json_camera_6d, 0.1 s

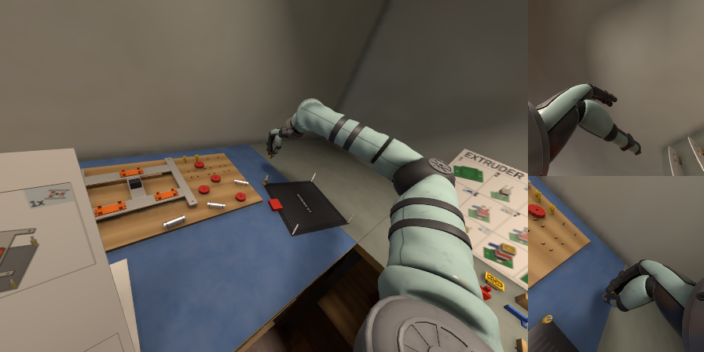R 28 -83 633, -23 79 56, -49 -60 63, 2, tips 14 31 104, 19 44 104, 5 48 105. L -562 -43 -132, -70 20 69, 37 93 10, 79, tips 12 7 104, 18 -85 106, 3 -85 105. Base. Head -42 20. Camera 378, 23 -79 -56
{"right": {"position": [0.028, -0.083, 0.633], "rotation": [-0.839, 0.131, -0.528, -0.492, -0.596, 0.634], "gripper": 0.002, "thumb": [0.014, 0.031, 0.104], "index": [0.019, 0.044, 0.104], "middle": [0.005, 0.048, 0.105]}, "left": {"position": [-0.562, -0.043, -0.132], "rotation": [0.616, -0.322, 0.719, 0.365, 0.925, 0.101], "gripper": 0.079, "thumb": [0.012, 0.007, 0.104], "index": [0.018, -0.085, 0.106], "middle": [0.003, -0.085, 0.105]}, "base": [0.000, 0.000, 0.000], "head": [-0.732, 0.349]}

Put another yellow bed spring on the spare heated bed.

{"right": {"position": [0.094, -0.071, 0.642], "rotation": [-0.839, 0.130, -0.528, -0.494, -0.590, 0.639], "gripper": 0.000, "thumb": [0.013, 0.034, 0.103], "index": [0.019, 0.043, 0.104], "middle": [0.005, 0.045, 0.104]}, "left": {"position": [-0.562, -0.043, -0.132], "rotation": [0.615, -0.322, 0.720, 0.366, 0.925, 0.101], "gripper": 0.079, "thumb": [0.012, 0.007, 0.105], "index": [0.018, -0.085, 0.105], "middle": [0.004, -0.085, 0.105]}, "base": [0.000, 0.000, 0.000], "head": [-0.731, 0.349]}
